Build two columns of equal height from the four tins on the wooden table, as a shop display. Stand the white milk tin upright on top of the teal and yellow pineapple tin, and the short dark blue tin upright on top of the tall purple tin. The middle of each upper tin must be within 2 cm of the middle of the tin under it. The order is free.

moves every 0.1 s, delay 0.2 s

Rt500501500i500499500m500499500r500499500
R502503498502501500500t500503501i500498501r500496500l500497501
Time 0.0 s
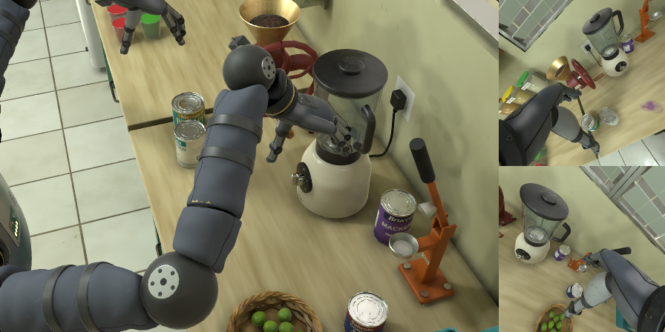C546 R525672431500600500595500533096t515488623i521606624m504606625r487607622l472604602e481656352 L452674511500600500405500467096t515512623i521394624m504394625r487393622l472396602e374665549

R504509494504502501500t500517504i500490503m500493501
R507516489506503501500t500502501i500498501m500497500
R510521485509504501500
R513525480512505502500
R515529477514506502500l500501500
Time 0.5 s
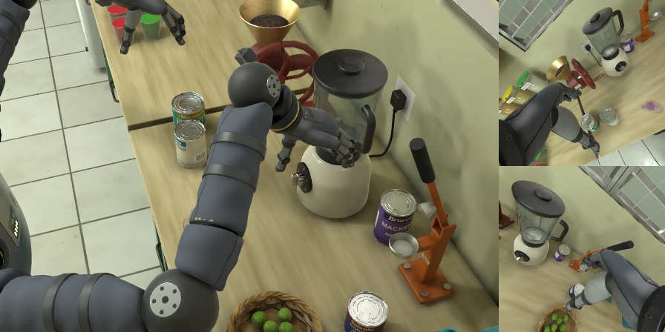C546 R528678428499600509596498528093t515494625i521601626m504602626r488603622l472601603e482662345 L452674511500600500405500467096t515512623i521394624m504394625r487393622l472396602e374665549

R516532475515506501500
R517534473516506501500
R517534473516507501500
R517535473516507500500l500499501
R517536474517506500500
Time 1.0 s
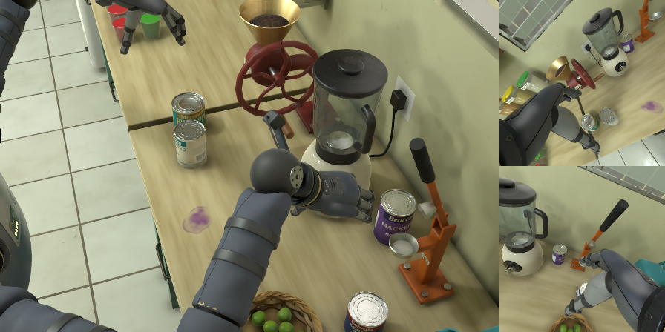C546 R538696415499593538599495515096t515491624i521602625m504603625r487603622l472602603e477679325 L452674511500600500405500467096t515512623i521394624m504394625r487393622l472396602e374665549

R517537474517506499500
R517537474516507499500
R517537474517506498500
R517535473517506497500
R516533473516506497500
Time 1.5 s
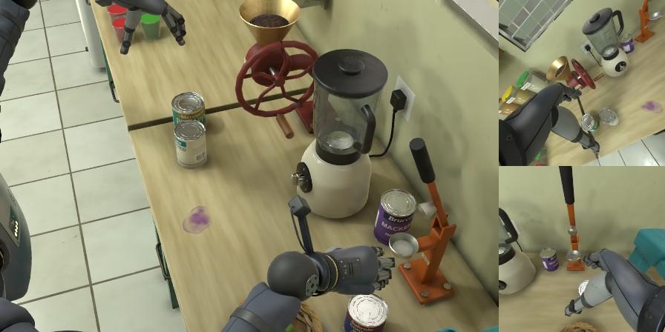C546 R548716402506576565600491501096t515491624i521602625m504603625r487603622l472601604e467692310 L452674511500600500405500467096t515512623i521394624m504394625r487393622l472396602e374665549

R515531477514505498500
R513530483511504498500
R509526492507503498500
R505521500504501499500
R503513503
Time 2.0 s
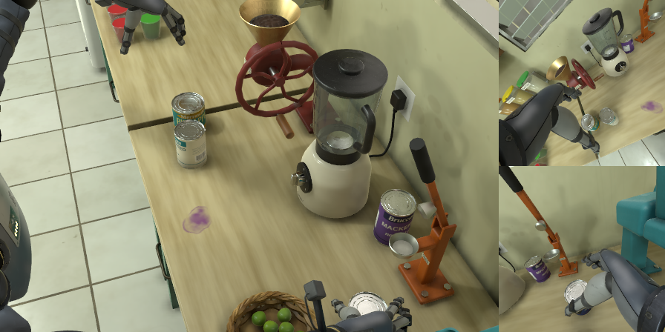C546 R556732392515558580599488490096t515491624i521602625m504603625r487603622l472601604e461700306 L452674511500600500405500467096t515512623i521394624m504394625r487393622l472396602e374665549

R501505502
hold
hold
hold
R500501501
R501507504
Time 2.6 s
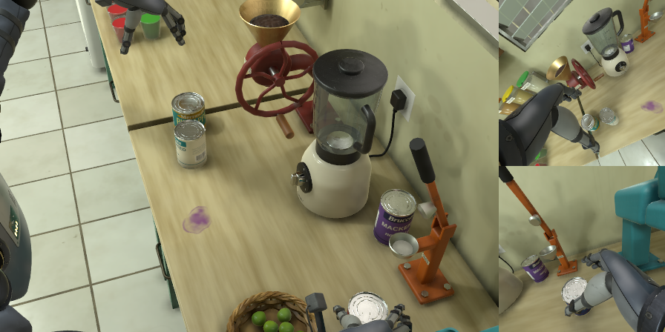C546 R556735392515557581599488490096t515491624i521602625m504603625r487603622l472601604e462702307 L452674511500600500405500467096t515512623i521394624m504394625r487393622l472396602e374665549

R503514508501501500500
R504521512
R504526514
R503526514
R502523512t500505500i500498500m500496500r500496500l500497502
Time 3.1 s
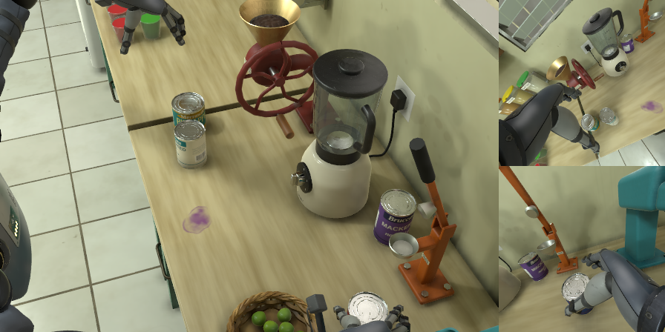C546 R558744397516557581599488489096t515491624i521602625m504603625r487603622l472601604e464708312 L452674511500600500405500467096t515512623i521394624m504394625r487393622l472396602e374665549

R502516508t500513500i500490500m500488500r500488500l501491504
R502511505t500512500i500489500m500488500r500488500l501491504
R501506503t500511500i500490500m500488500r500488500l501492503
Rt500512500i500490500m500488500r500488500l500491502
Rt500502500i500501500m500500499r500494500l500495501
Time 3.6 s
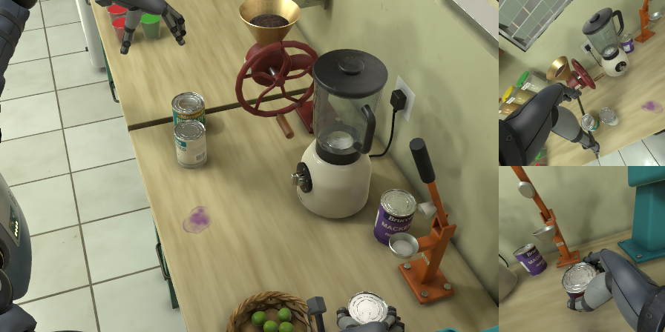C546 R559753402516556581599488489071t515504624i521590626m504590625r488589622l473592608e465713317 L452674511500600500405500467096t515512623i521394624m504394625r487393622l472396602e374665549

Rt500516499i500496500m500498499r500499500l500499500
Rt501531497i500490500m500495499r500501500
Rt501540493i499482499m500490499r500497500
Rr500495500
Ri499480499m500487499l500499500
